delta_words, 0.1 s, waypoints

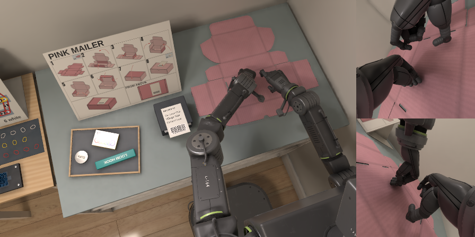R 342 1041 478, -15 90 41, -57 -42 71, 27, tips 13 12 90, 13 67 92, 5 36 62, -8 33 55, -18 32 50. L 277 1079 480, 0 100 1, -45 1 -90, 0, tips 11 -57 93, 16 -31 99, 4 -33 99, -10 -38 100, -23 -44 92. Base. Camera 1888, 0 95 30, 100 0 0

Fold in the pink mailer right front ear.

R right 7 down 6 near 25 close 1t500501500i500500500m500500500r500500500l500500500 L left 2 down 13 near 4 tipnear 1t504494496i500506497m500500500r499495503l500499500 B500500500
